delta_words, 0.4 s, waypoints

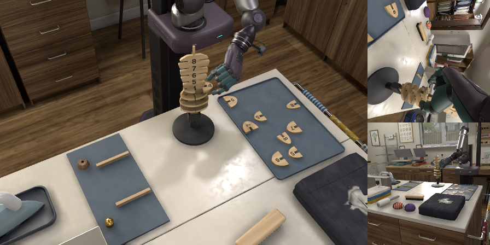R 106 862 913, -75 64 -15, 20 0 -98, 33, tips 16 13 124, 15 79 126, 6 44 74, -10 41 66, -21 39 59. Base. Camera 1950, 1 75 66, 100 -1 0

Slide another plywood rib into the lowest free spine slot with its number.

R left 15 down 4 near 4 tipnear 2 cw 1 tipleft 10 open 2t499498500i500502500m500500501r500500499l500500500 B500500500
